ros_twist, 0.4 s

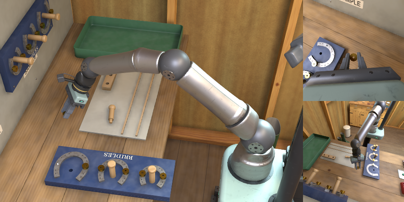R 753 -72 143, 46 29 -84, 53 -85 -1, 22. Base. Camera 197 1074 1373, 14 -71 -69, -98 -19 0

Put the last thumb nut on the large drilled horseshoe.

twist: {linear: {x: -0.011, y: 0.193, z: -0.066}, angular: {x: 0.00, y: 0.00, z: 0.08}}
gripper: {position: 0.000}
cmd_vel: {linear: {x: 0.000, y: 0.000}, angular: {z: 0.000}}
